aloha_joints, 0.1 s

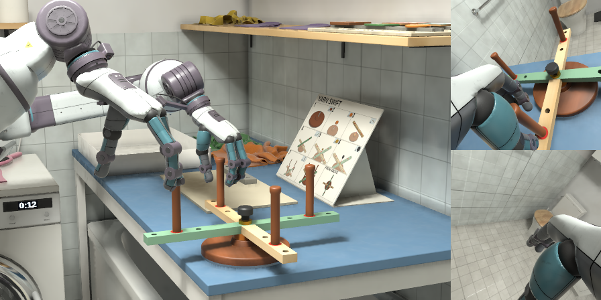R joints 134 84 -65 104 72 -96 43, 640 -609 291, 0 0 -100, 87 -49 0, 119, tips 21 -14 152, 30 130 154, 6 130 155. L joints 132 37 -82 108 73 -71 44, 760 -7 146, 1 -1 -100, -87 50 -1, 42, tips 21 -27 153, 34 -89 155, 9 -89 155. Torso joints 287. Camera 795 -1773 547, -1 98 -19, 100 1 -1
[2.299, 0.647, -1.434, 1.881, 1.269, -1.245, 0.766, 0.35, 0.021, -0.027, 0.153, 0.034, -0.089, 0.155, 0.009, -0.089, 0.155, 2.343, 1.472, -1.128, 1.820, 1.252, -1.684, 0.743, 1.00, 0.021, -0.014, 0.152, 0.030, 0.130, 0.154, 0.006, 0.130, 0.155, 0.287]

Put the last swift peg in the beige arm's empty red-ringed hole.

[2.326, 0.639, -1.407, 1.863, 1.306, -1.277, 0.749, 0.35, 0.021, -0.027, 0.154, 0.034, -0.089, 0.155, 0.009, -0.089, 0.155, 2.343, 1.473, -1.128, 1.820, 1.252, -1.683, 0.743, 1.00, 0.021, -0.014, 0.152, 0.030, 0.130, 0.154, 0.006, 0.130, 0.155, 0.287]
